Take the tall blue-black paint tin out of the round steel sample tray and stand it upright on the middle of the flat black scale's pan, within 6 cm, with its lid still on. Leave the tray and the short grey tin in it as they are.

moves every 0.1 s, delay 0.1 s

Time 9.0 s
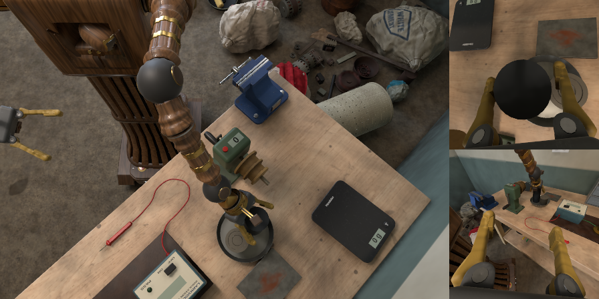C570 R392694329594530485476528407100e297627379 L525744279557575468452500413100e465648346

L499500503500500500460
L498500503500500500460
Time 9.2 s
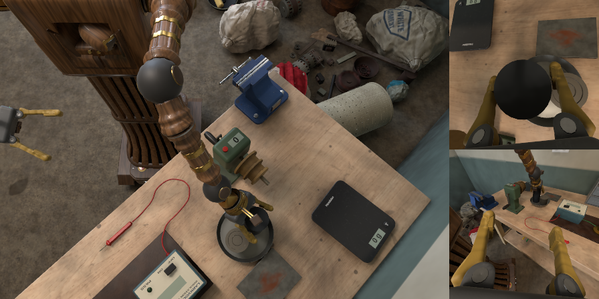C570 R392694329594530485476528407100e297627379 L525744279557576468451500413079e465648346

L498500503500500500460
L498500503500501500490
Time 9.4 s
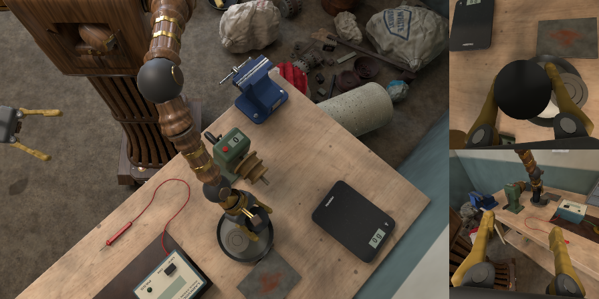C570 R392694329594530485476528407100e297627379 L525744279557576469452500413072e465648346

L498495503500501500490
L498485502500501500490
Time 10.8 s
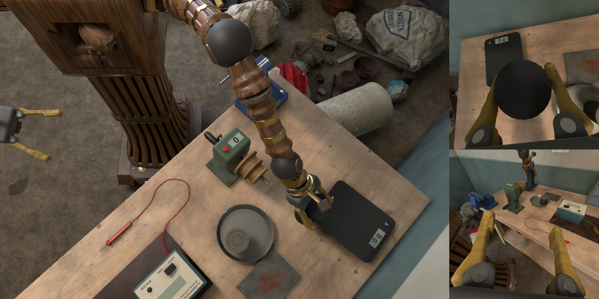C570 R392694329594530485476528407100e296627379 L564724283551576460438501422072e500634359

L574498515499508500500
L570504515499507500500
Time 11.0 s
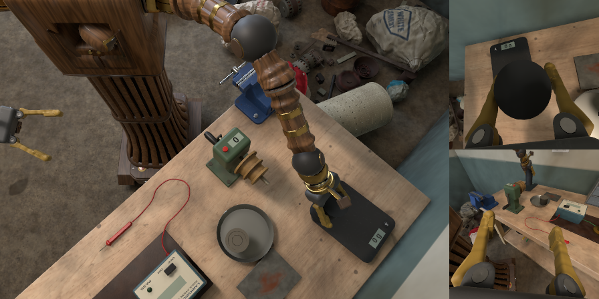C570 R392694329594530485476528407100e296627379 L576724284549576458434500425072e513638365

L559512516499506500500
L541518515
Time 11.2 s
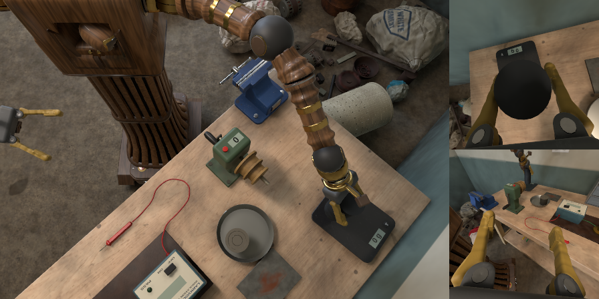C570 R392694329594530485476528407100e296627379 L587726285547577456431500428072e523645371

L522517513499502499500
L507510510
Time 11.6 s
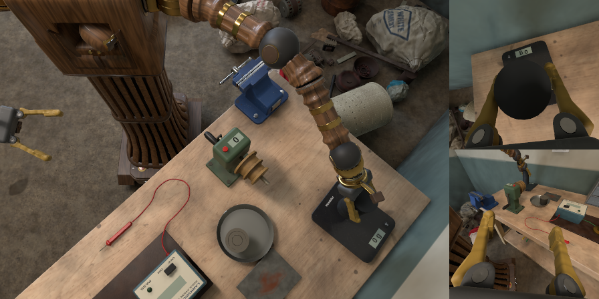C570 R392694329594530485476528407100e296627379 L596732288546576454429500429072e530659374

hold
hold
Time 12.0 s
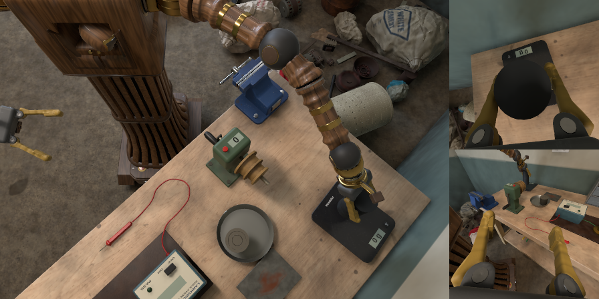C570 R392694329594530485476528407100e297627379 L596732288546576454429500429072e530660374

hold
L494494506
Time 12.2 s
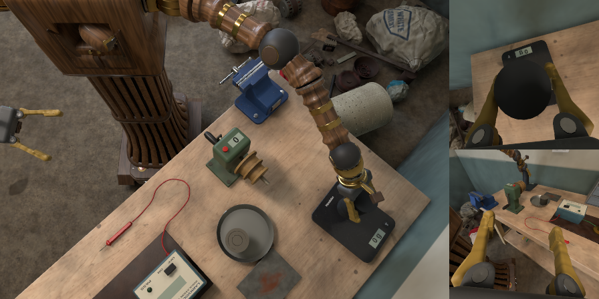C570 R392694329594530485476528407100e297627379 L596732288546576454429500429072e530660374

hold
hold
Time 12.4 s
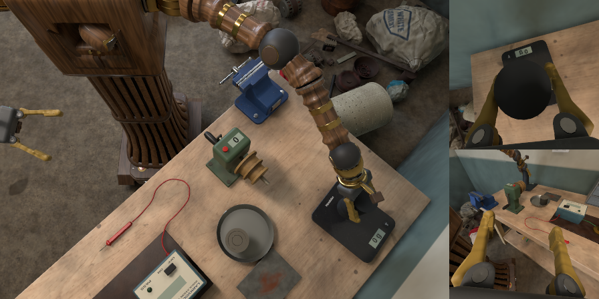C570 R392694329594530485476528407100e297627379 L596732288546576454429500429072e530660374

hold
L495495507
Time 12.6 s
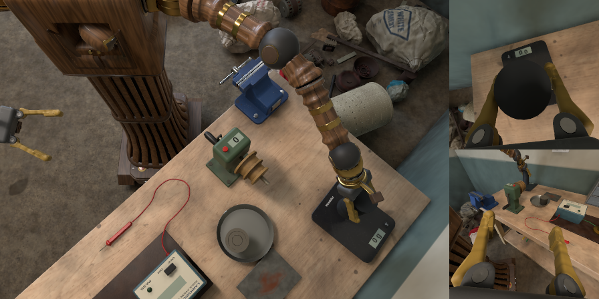C570 R392694329594530485476528407100e297627379 L596732288546576454429500429072e530659374

hold
hold
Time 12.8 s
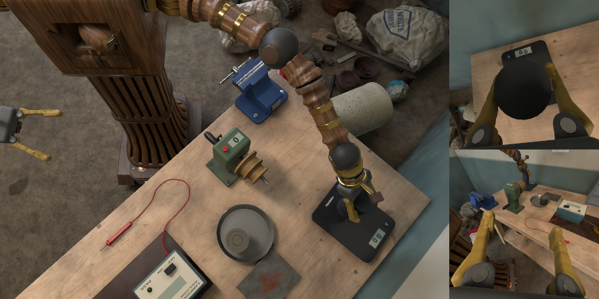C570 R392694329594530485476528407100e297627379 L596732288546576454429500429072e530659374

L495502506
L496508506
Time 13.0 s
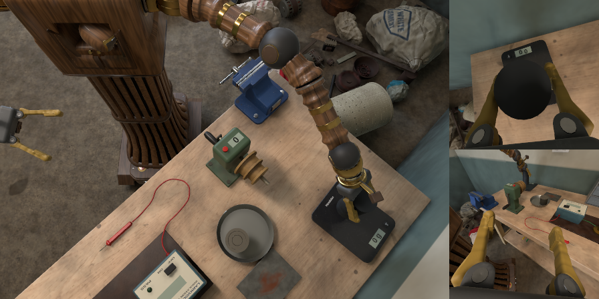C570 R392694329594530485476528407100e297627379 L596732288546576454429500429072e530659374

L495515506
L495516506
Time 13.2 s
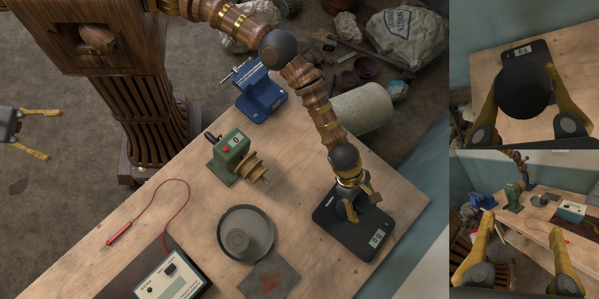C570 R392694329594530485476528407100e297627379 L596734288546576454429500429072e530660374

L495515507
L495512507
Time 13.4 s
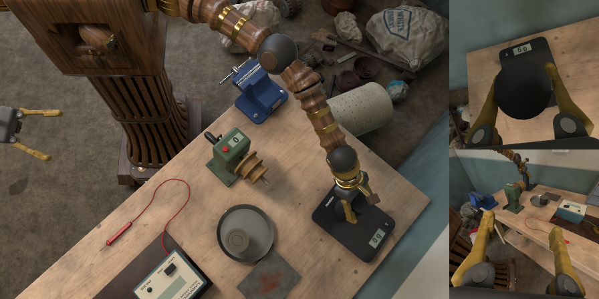C570 R392694329594530485476528407100e297627379 L596738288546576454429500429072e529663373

L495506507500500499500
hold
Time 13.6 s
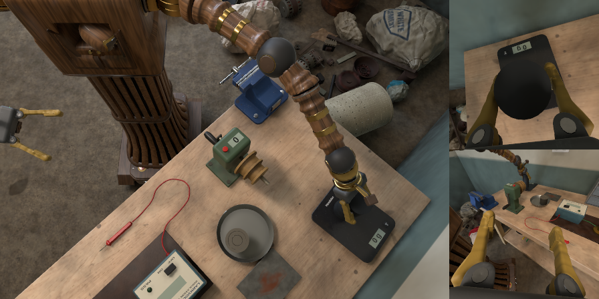C570 R392694329594530485476528407100e297627379 L596741288546576454429500429072e529666373

hold
hold
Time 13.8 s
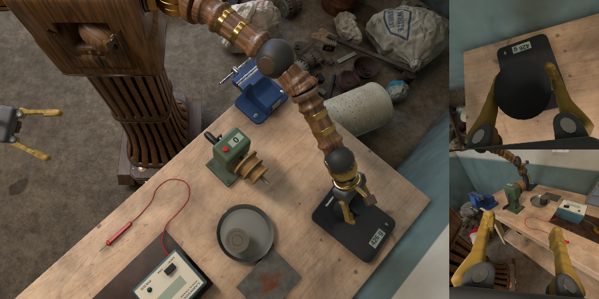C570 R392694329594530485476528407100e297627379 L596741288546576454429500429072e529667372

hold
L495499507500500500528
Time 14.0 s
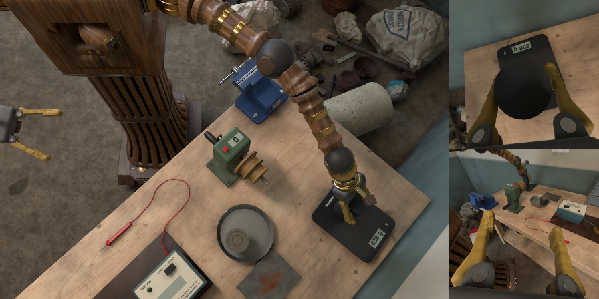C570 R392694329594530485476528407100e297627379 L596741288546576454429500429072e529667372

hold
hold
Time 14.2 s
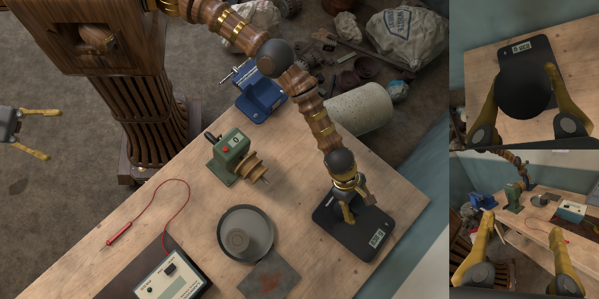C570 R392694329594530485476528407100e297627379 L596741288546576454429500429077e529667372

hold
hold
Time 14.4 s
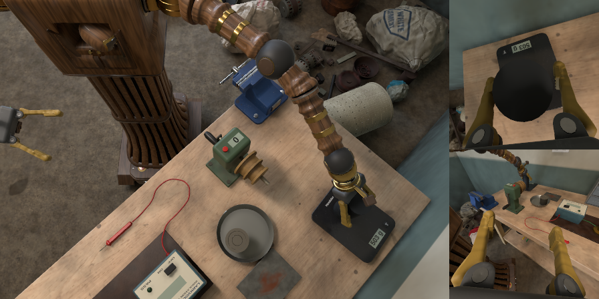C570 R392694329594530485476528407100e297627379 L596742288546576454429500429100e529667372

hold
L493492507
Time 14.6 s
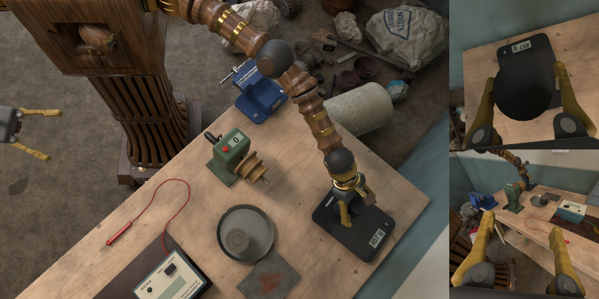C570 R392694329594530485476528407100e297627379 L596742288546576454429500429100e529667372

L490486510499500499500
L486476514
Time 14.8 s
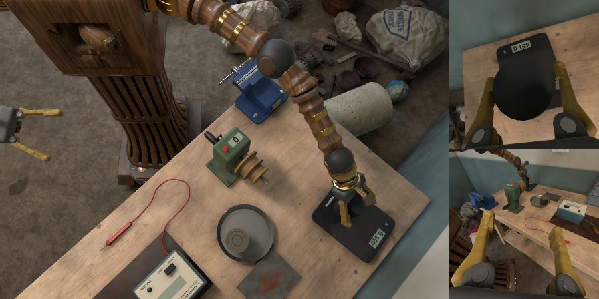C570 R392694329594530485476528407100e297627379 L596741288546576454429500429100e529667372

L481467518
L477458522e487446497
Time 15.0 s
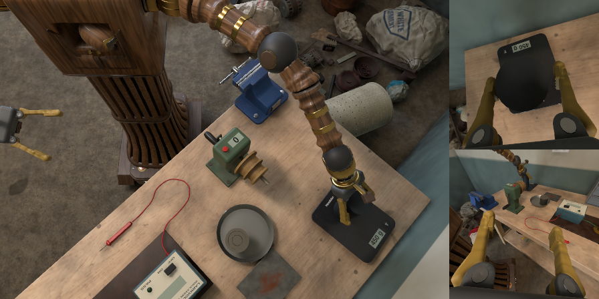C570 R392694329594530485476528407100e297627379 L594738289546575453429500429100e529662373

L474452526e482440498
L474450529
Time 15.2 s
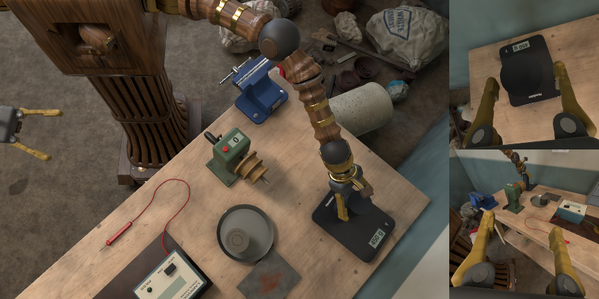C570 R392694329594530485476528407100e297627379 L591732292546575453429499430100e529652374

L475451529
L478458526
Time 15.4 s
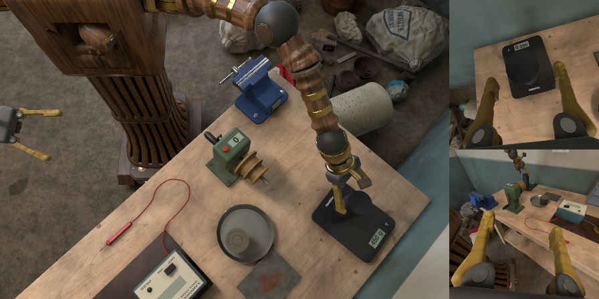C570 R392694329594530485476528407100e297627379 L588727295546575453429499430100e526640375

L482466520
L487477514
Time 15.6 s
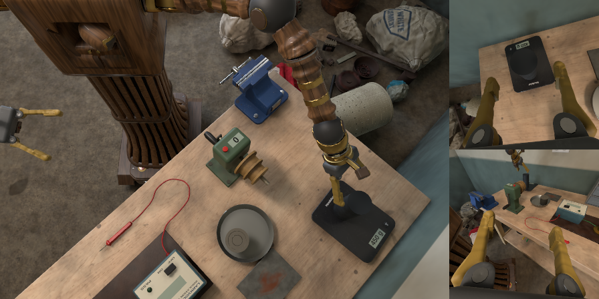C570 R392694329594530485476528407100e297627379 L584718300547575453429499429100e522631377

L492487508
hold
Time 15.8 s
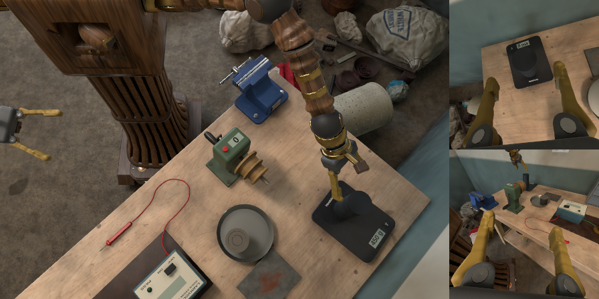C570 R392694329594530485476528407100e297627379 L582714301547575453429500429100e520626379

L497498503
hold
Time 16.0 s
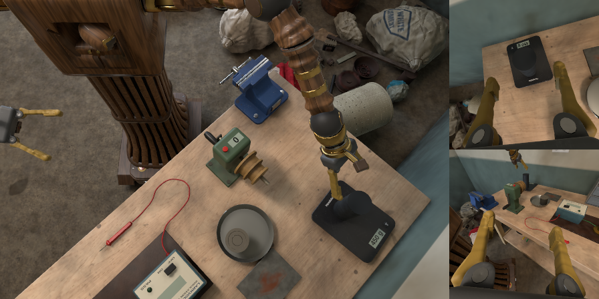C570 R392694329594530485476528407100e297627379 L582714302547575453429500429100e520625379

hold
hold
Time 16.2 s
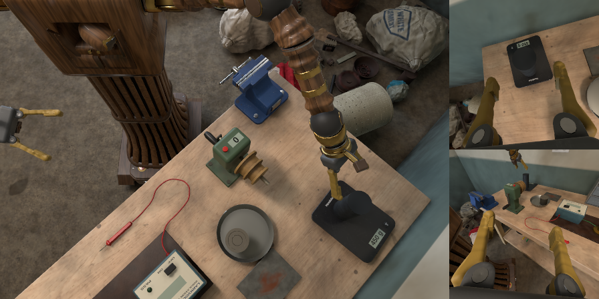C570 R392694329594530485476528407100e296627379 L582714302547575453429500429100e520624379

hold
hold
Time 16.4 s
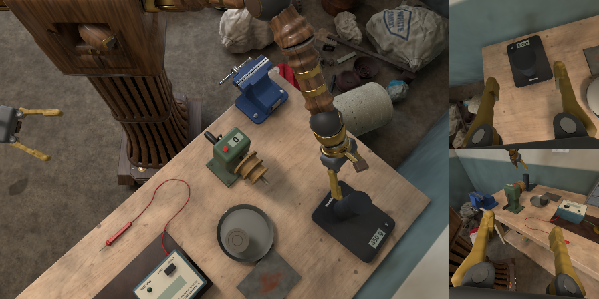C570 R392694329594530485476528407100e296627379 L582714302547575453429500429100e520624379

L499500501
hold
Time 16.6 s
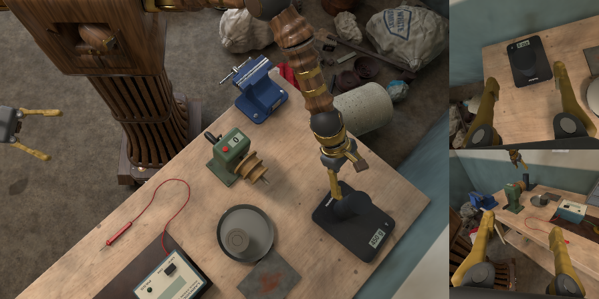C570 R392694329594530485476528407100e296627379 L582714302547575453429500429100e520624379

hold
hold
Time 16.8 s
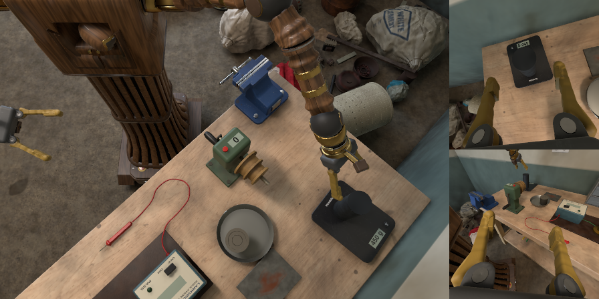C570 R392694329594530485476528407100e296627379 L582714302547575453429500429100e520625379

hold
hold
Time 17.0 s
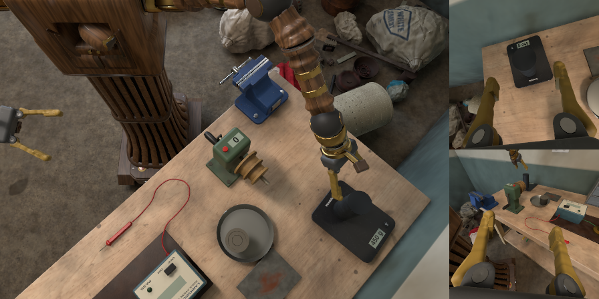C570 R392694329594530485476528407100e296627379 L582714301547575453429500429100e520625379

hold
hold
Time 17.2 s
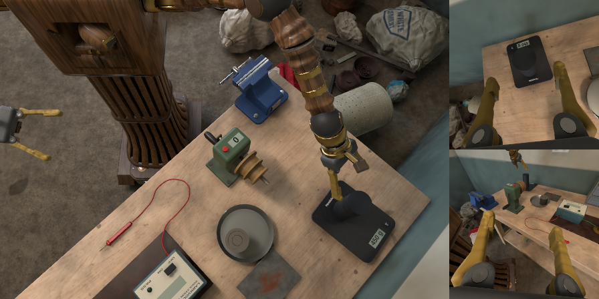C570 R392694329594530485476528407100e296627379 L582714301547575453429500429100e520625379

hold
hold
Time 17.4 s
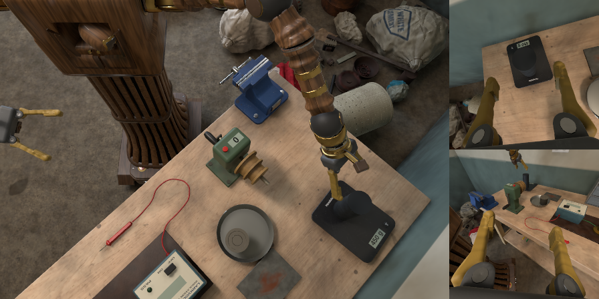C570 R392694329594530485476528407100e296627379 L582714301547575453429500429100e520625379

hold
hold
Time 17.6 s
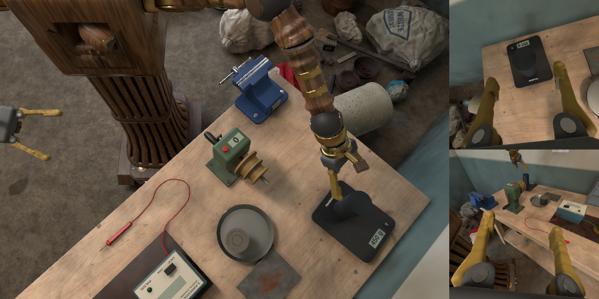C570 R392694329594530485476528407100e296627379 L582714301547575453429500429100e520625379

hold
hold
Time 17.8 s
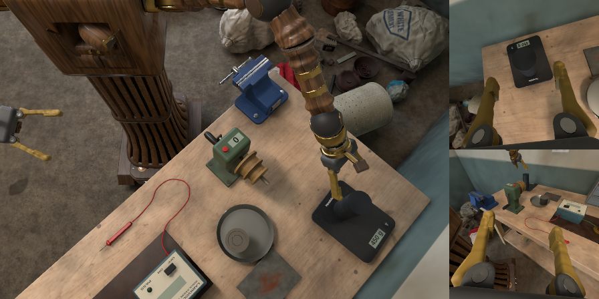C570 R392694329594530485476528407100e296627379 L582714301547575453429500429100e520625379

hold
hold
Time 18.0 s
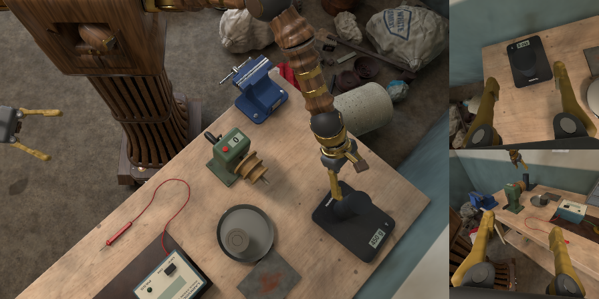C570 R392694329594530485476528407100e296627379 L582714301547575453429500429100e520625379

hold
hold
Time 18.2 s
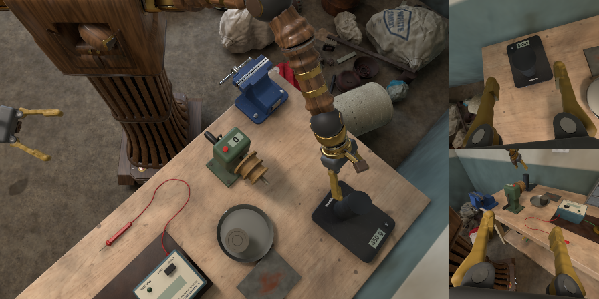C570 R392694329594530485476528407100e296627379 L582714301547575453429500429100e520625379

done
